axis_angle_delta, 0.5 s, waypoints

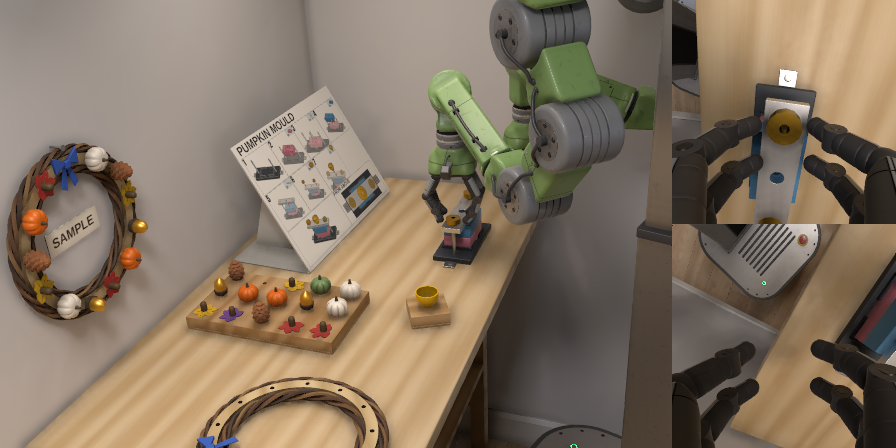R 271 -118 105, 0 0 -100, 69 72 0, 46, tips 18 -31 147, 18 31 147, -18 31 146, -18 -31 147. L 341 48 96, 0 0 -100, 92 39 0, 37, tips 18 26 147, 18 -27 146, -18 -26 146, -18 26 146. Base. Camera -492 1274 818, 62 -65 -44, -75 -65 -9

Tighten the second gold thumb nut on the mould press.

right position: 0.0 0.0 0.0; gripper: 4.6; thumb: 0.0 0.0 0.0; index: 0.0 0.0 0.0; middle: 0.0 0.0 0.0; ring: 0.0 0.0 0.0
left position: 1.1 1.7 0.1; rotation: 0.00 0.00 1.00 66.6; gripper: 3.7; thumb: 0.0 0.0 0.0; index: 0.0 0.0 0.0; middle: 0.0 0.0 0.0; ring: 0.0 0.0 0.0
base: 0.0 0.0 0.0
